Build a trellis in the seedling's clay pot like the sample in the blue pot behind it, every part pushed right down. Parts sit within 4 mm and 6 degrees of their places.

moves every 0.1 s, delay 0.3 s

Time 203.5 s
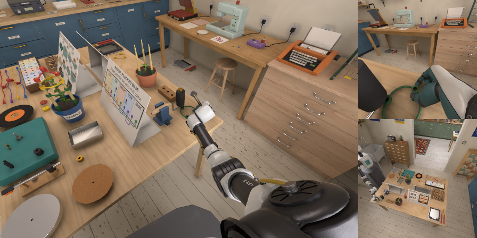C549 R528666415457578546572500569008t515530625i515563625m506544567r491540559l479540554e542624296 E473547

R526491495m500500502r499501502l500500501
R517484496i500496499l500500502
R508475498
R502466499
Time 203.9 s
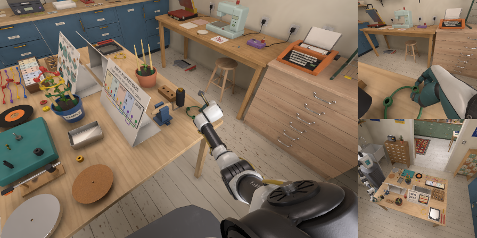C549 R538664414457578546572500569009t515530625i516563625m507544566r490542558l478541553e550624294 E473547

R499461499
R499455499
R500448499
R500441499
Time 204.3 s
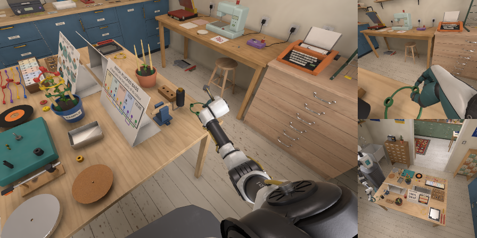C549 R540652414457578546572499569009t515530625i515563625m507544567r490542560l478541554e555623294 E473547

R500439499
R499438499
R498439498
R496439498500498500500
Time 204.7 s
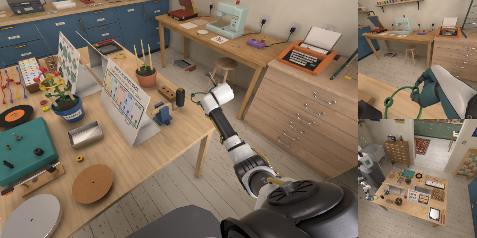C549 R541631414457578546572499569009t515530625i515563625m507544567r490542560l478541554e559619298 E473547

R493440498500497500500
R488440497500494500500
R481443496500491500500
R474448495500487500500
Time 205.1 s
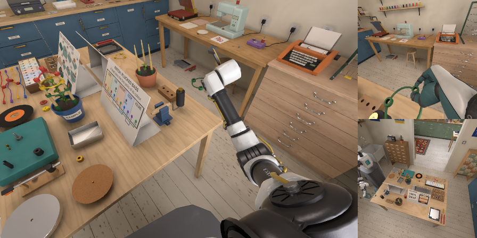C549 R539607413456578545571499570009t515530625i515563625m507544567r490542560l478541554e560612306 E473547

R467456494500483500500
R463466493500481501500
R461474492500481501500t502505499m500500501r500499501
R461482492500481500500
